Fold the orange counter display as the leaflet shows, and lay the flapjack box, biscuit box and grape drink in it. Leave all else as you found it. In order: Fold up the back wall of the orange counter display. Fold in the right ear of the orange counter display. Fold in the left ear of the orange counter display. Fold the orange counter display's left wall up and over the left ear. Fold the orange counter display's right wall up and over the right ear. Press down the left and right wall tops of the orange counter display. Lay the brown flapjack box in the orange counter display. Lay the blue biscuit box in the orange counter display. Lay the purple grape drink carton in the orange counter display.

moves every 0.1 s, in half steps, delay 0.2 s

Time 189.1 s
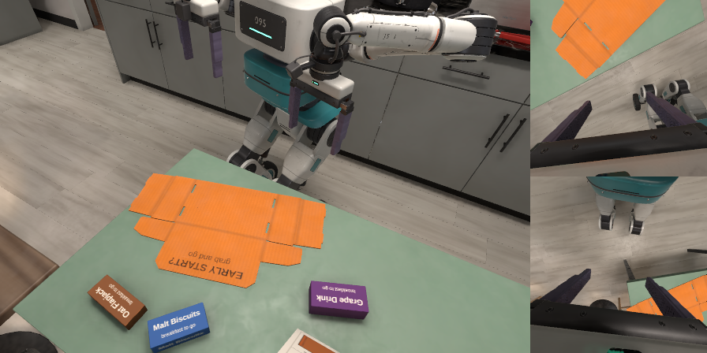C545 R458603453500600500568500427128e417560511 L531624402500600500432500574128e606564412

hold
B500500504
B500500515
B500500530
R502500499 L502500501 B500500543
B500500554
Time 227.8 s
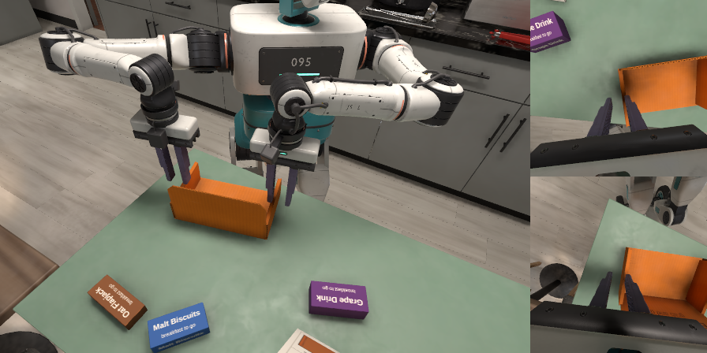C545 R450638379501600499597499475030e387581421 L510638363499600499403499525030e583582381

R496496499 L502494501
R491472496503504503500 L503470495
R471468476501528502500 L514464471496498499500
R450480454499552502500 L529478445494496500500
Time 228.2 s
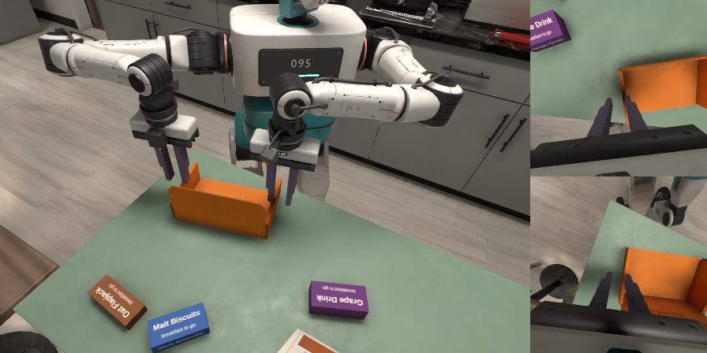C545 R449638379501600500597499475030e387581420 L510638363499600500403499525030e582582381

R444492419499572502500 L539488421492494500500
R451492394499586502540e518476463 L544488408492492500540
R465496381499590502540e529466445 L550486403491492502540
R477502372498592501540 L550486401489492501540
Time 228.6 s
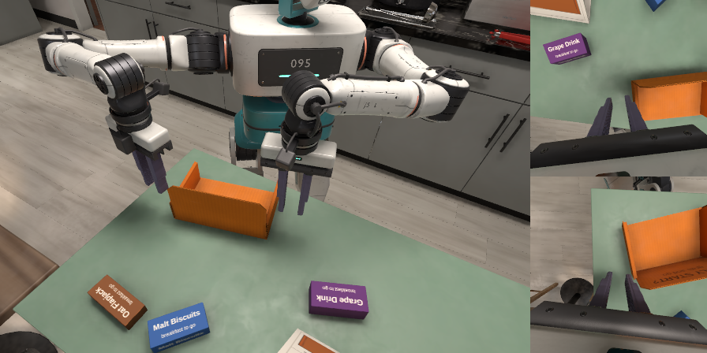C545 R439633365500600501576500435030e387580419 L517632349500600496402501521030e584580381

R486512370499592502540 L550488401489492501540
R490520371498592501521 L550490403489492501540
R494526372498590501500 L556496405489492501540e492492500
R494528379498588501500 L554506413490492499531e487496501
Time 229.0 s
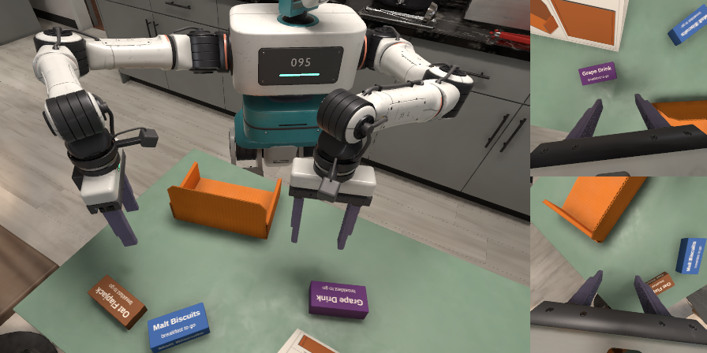C545 R434634337500600502516502401077e396574404 L528629327499599489401500515086e585578382

R494526395495578503500 L531532436492494500500e485514496
R492520417495562503500 L506552462e486526496
R496510453496536501500 L496536484496500501500
R500504484 L497512495
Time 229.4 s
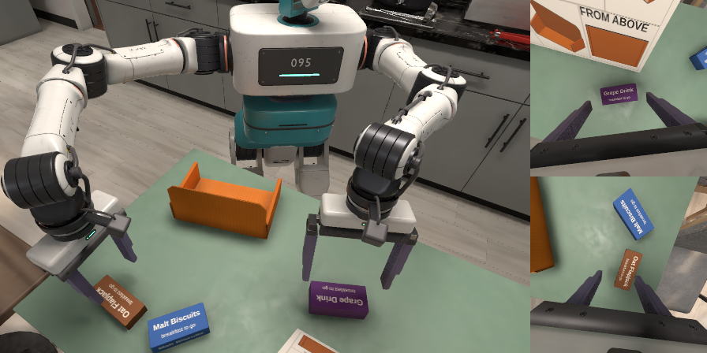C545 R432639313500600502454502411077e413574387 L537633311499599484400500510128e582578381

hold
hold
hold
hold
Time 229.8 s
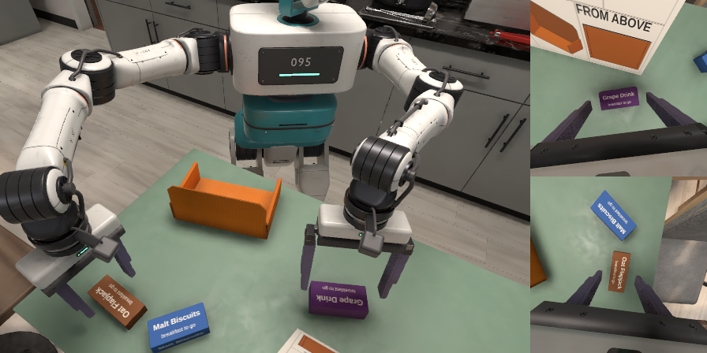C545 R432640309500600501445501416077e418575383 L537636310498598483401500510128e582581381

R502530501
R502556499500502500463
R500550500
R500528500
R500512500
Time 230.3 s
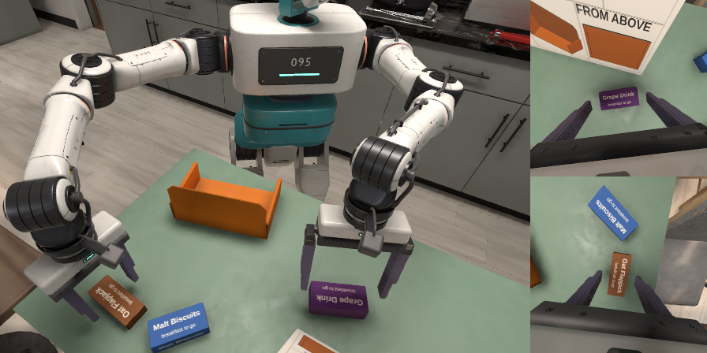C545 R432646309500600500445500416077e417577383 L537636310498598483401500510128e582581381

hold
hold
hold
R498500499500500500495
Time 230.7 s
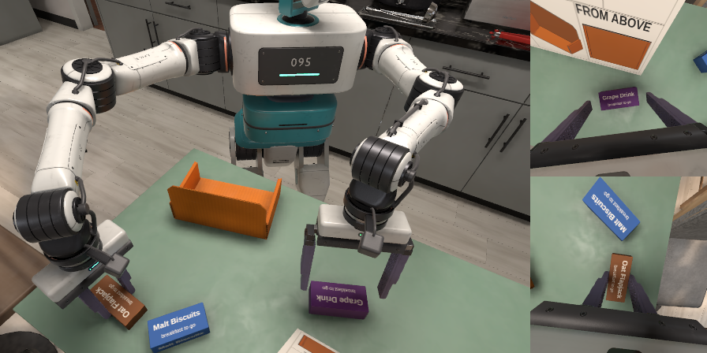C545 R432650309500600500445500417044e417579382 L537636310498598483401500510128e582581381

hold
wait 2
R505468505500502500500
R513434514500506500500
R535420534500520500500e483458525
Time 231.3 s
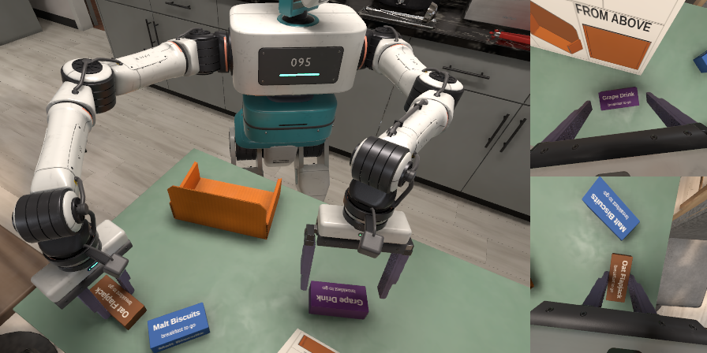C545 R432650309500600500445500417044e417579382 L537636310498598483401500510128e582581381

R555426558500532500500e475454531
R564432570500540500500e475458533
R567438575502544499500e479464532
R568440580502546499500
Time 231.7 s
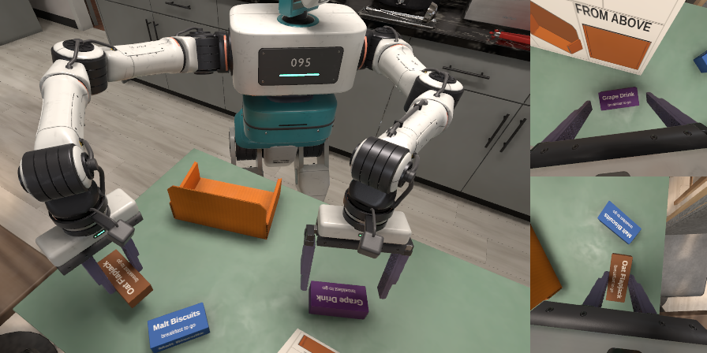C545 R439635316499600499433499425044e413570387 L537636310498599483401500510128e582581381

R570442580502548499500
R572446583502548499500
R569452586502550499500
R570460590502550499500
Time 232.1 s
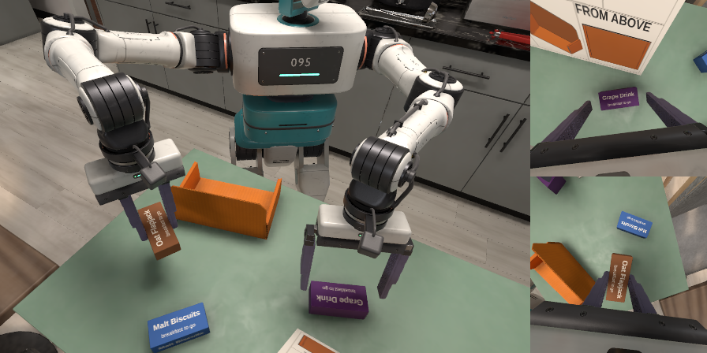C545 R454621333499600499412499453044e409563394 L537636310498599483401500510128e582581381

R571470593502548499500e506466516
R570488595502544499500e511466513
R568508596502540499500e513474507
R557538583502536499500e510486501
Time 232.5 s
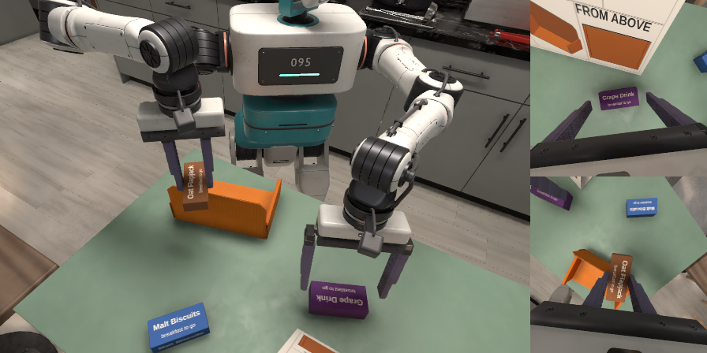C545 R469612353499600498401499489044e410556398 L537636310498599483401500510128e582581381

R544564563502534499500e508498492
R518578527502526499500e501514488
R497574497502516499500e492524490
R492544490
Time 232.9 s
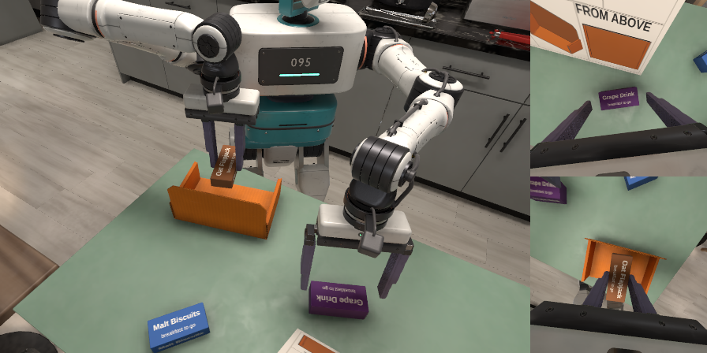C545 R482620371499600499402499518044e412552398 L537636310498598483401500510128e582581381

hold
R500500500
hold
R500506500
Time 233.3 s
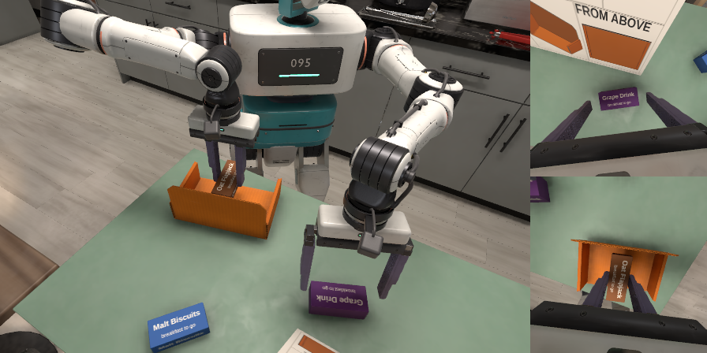C545 R481630370500600500403500525044e411555397 L537636310498598483401500510128e582581381

R500534500
R500566500501500498500
R500578500
R500572500
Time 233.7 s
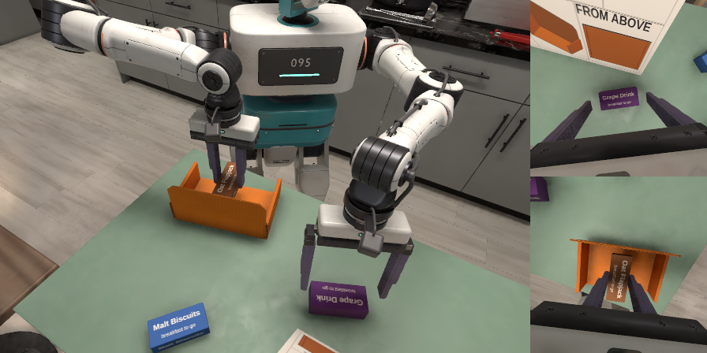C545 R481633370499600500403499524044e411556396 L537636310498598483401500510128e582581381

R500550500
R500526500500500500515e503504495
R500510500500500500507
hold
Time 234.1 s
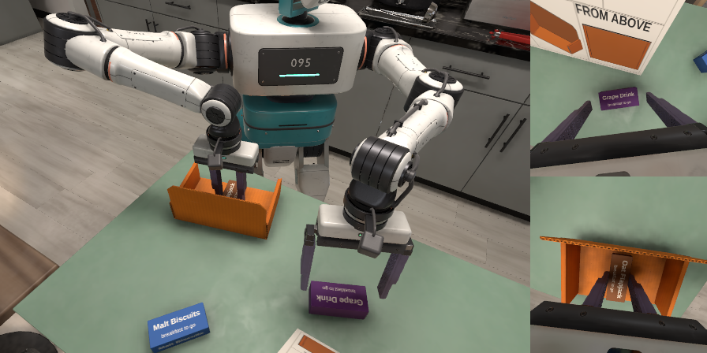C545 R481648370500600500403500524044e411563392 L537636310498598483401500510128e582581381

hold
hold
hold
hold
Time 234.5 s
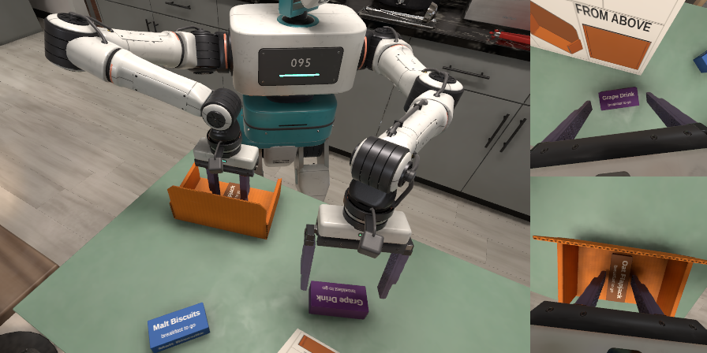C545 R481650370500600500403500524059e411562392 L537636310498598483401500510128e582581381

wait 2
R500462500
R501422498
R500396494500502500500
R496388483499508502500e505458522
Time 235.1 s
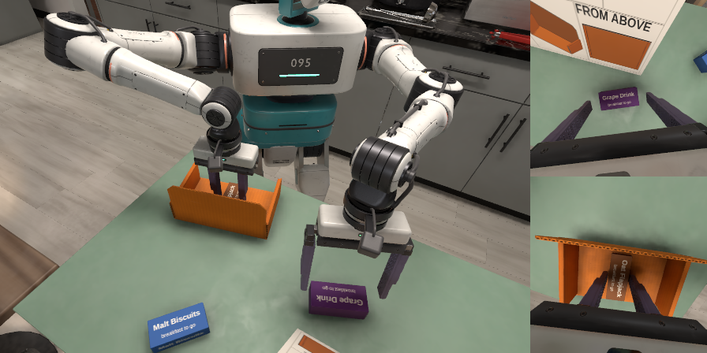C545 R481646370500600500403500524051e411561393 L537636310498598483401500510128e582581381

R491408448497520503500e516462508
R484436411497532505529e529474491
R478466387497540505500e537486478
R474486378494544507500
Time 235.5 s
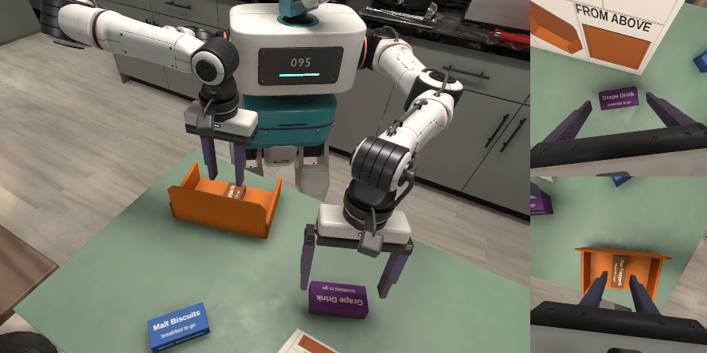C545 R480624365499600498405500532051e412553397 L537636310498598483401500510128e582581381

R473500373492550508500
R471510373490554508500
R470530378490552508500
R468550384492546506500
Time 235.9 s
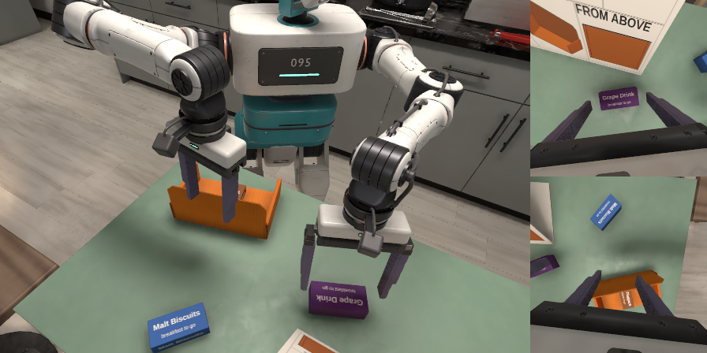C545 R474619338494600497421497562080e422552390 L537636310498598483401500510128e582581381

R465564388492538506500
R465570396492530506500
R472564410492528506500
R482552427493528504500
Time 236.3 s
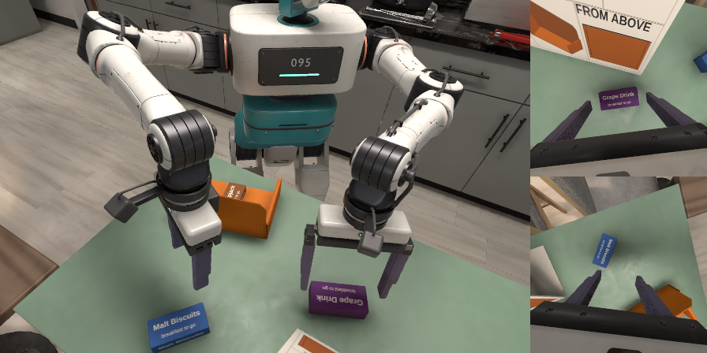C545 R467628313488599496448498585080e435559379 L537636310498598483401500510128e582581381

R490532458495518503500
hold
hold
hold
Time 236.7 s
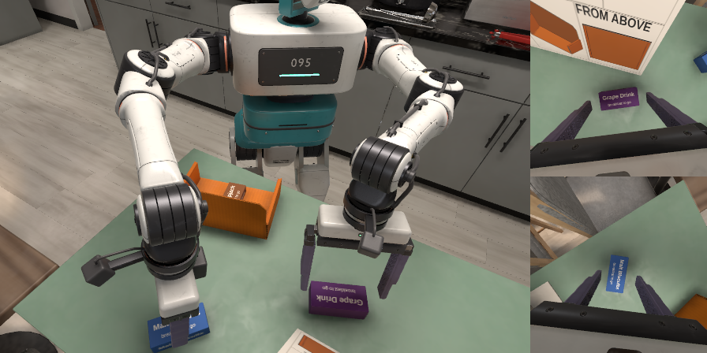C545 R463638298485599495465499594080e448570372 L537636310498598483401500510128e582581381

hold
hold
R499532496498500501500
R500560494498500501463
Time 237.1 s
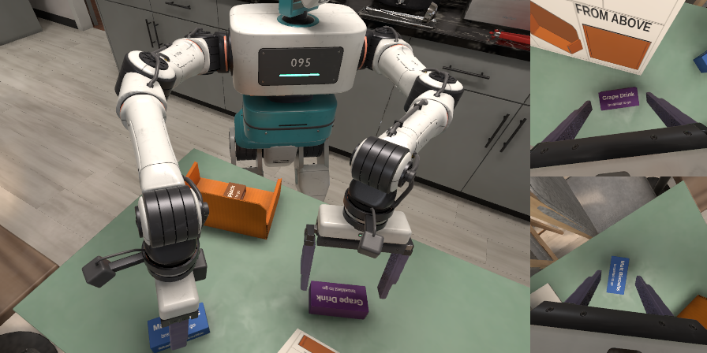C545 R463638298484599494465500594080e448570372 L537636310498598483401500510128e582581381

R501554498
R500528500
R500510500
hold
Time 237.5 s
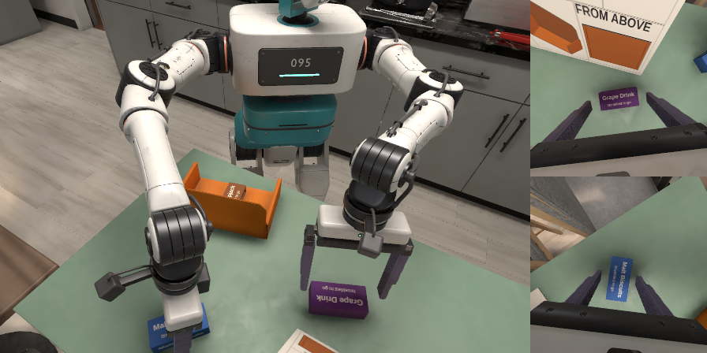C545 R463648297484598494465500594076e448574371 L537636310498598483401500510128e582581381

hold
hold
R502500501500500500495
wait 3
R500466500
R502430507500498500500
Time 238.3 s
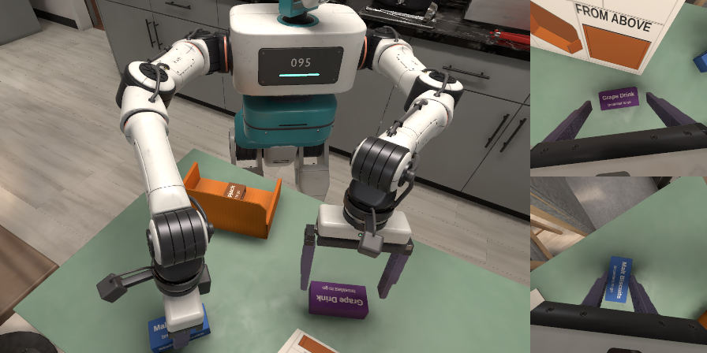C545 R463649297484598493465500594047e447575371 L537636310498598483401500510128e582581381

R510410532500490500500e473434524
R517410562500480500500e449418536
R522420584500474500500
R526432598502468501500
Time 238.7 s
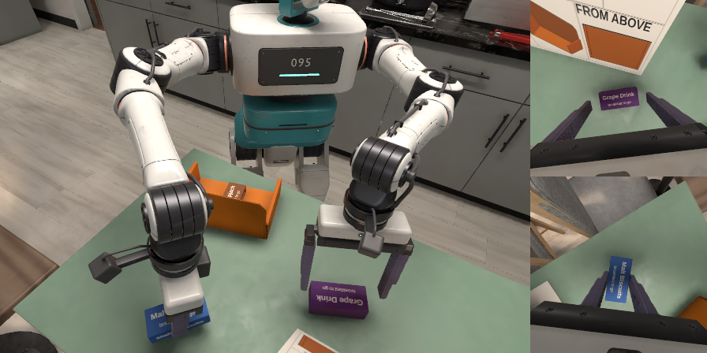C545 R464636300484598492461501592047e445566374 L537636310498599483401500510128e582581381

R528442606504466501500
R529452611504466499500
R528466615502464499500
R527476619502464501500
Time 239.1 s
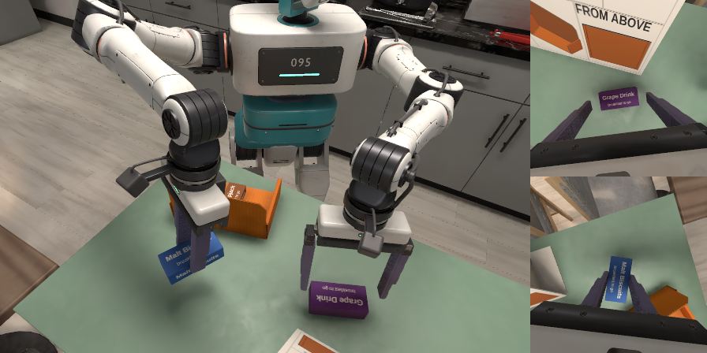C545 R470620321485598488441501581047e430552385 L537636310498599483401500510128e582581381

R527488621504464501500
R526496622504464499500e465488539
R522504621504464499500e465490539
R511514617504464501500
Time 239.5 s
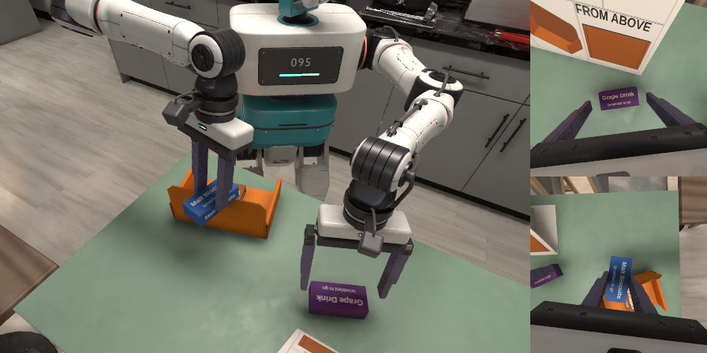C545 R476615346489598484421501561047e419547396 L537636310498599483401500510128e582581381

R476540591502464501500
R443562560502468499500
R435566529504476499500
R443556506502484501500
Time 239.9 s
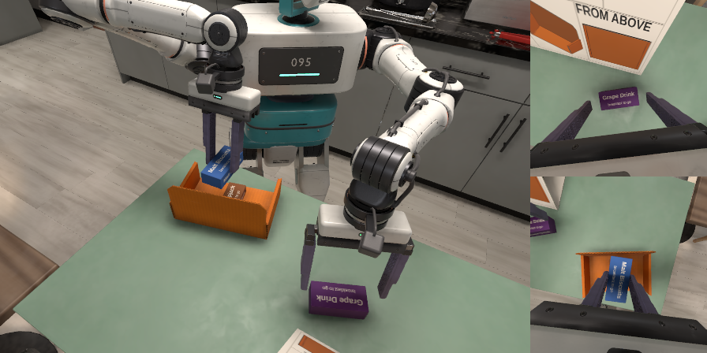C545 R477619370493598482407500537047e409548404 L537636310498598483401500510128e582581381

R467532500
R490510499499498502500
hold
hold
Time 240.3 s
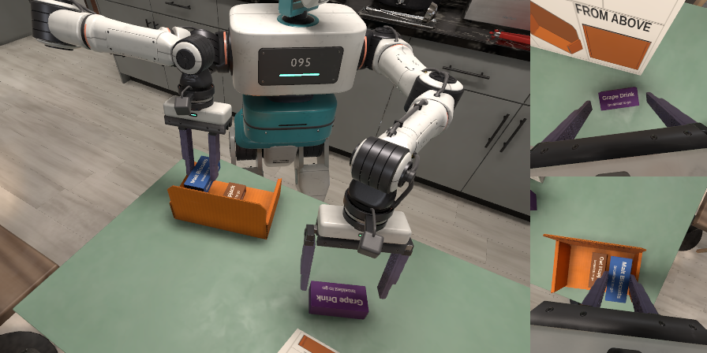C545 R465630374496598482403501525047e397561411 L536636310498598483401500510128e582581381

R500534500 L498530499500498500500
R500566500502500499500e499516489 L500558500
R500572500 L502554499
R499560502 L500530500
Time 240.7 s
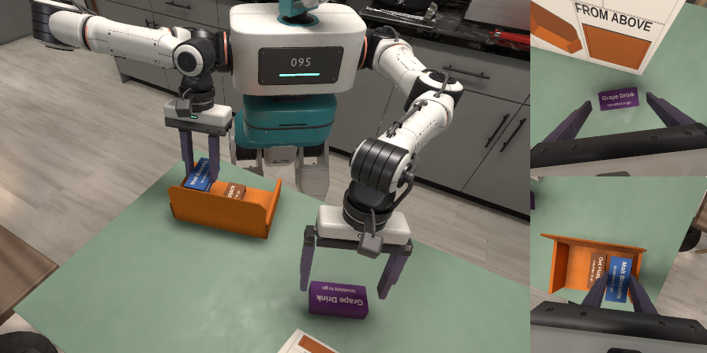C545 R465633374495598482403500525047e397562410 L536639310498598483400500509128e582582381

R499540502 L499512502
R500522500
R500508500500502500500
R500502500
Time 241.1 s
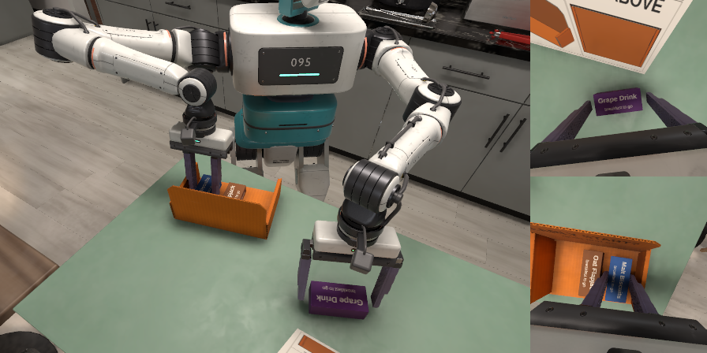C545 R465647374496599483403500524047e397566407 L536647310498598483400500509128e583586381

hold
R500500500500500500515 L501500498500500500472
R500500500500500500507
hold
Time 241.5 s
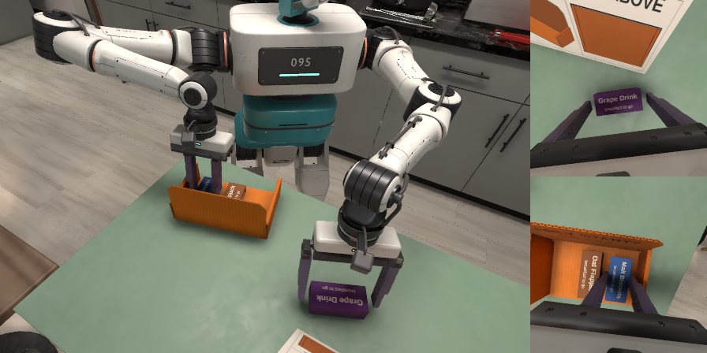C545 R465648374496599483403500525047e397566406 L537647310498598483400500509128e584586381

hold
hold
hold
hold
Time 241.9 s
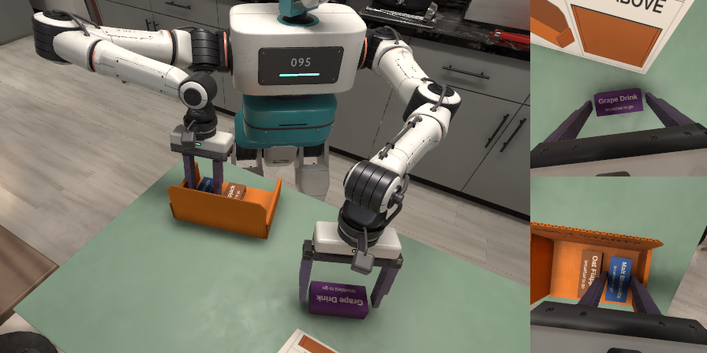C545 R465648374496599483403500525054e397566406 L537647310498598483400500509113e583586381

hold
L499500502500500500494
hold
L500500500
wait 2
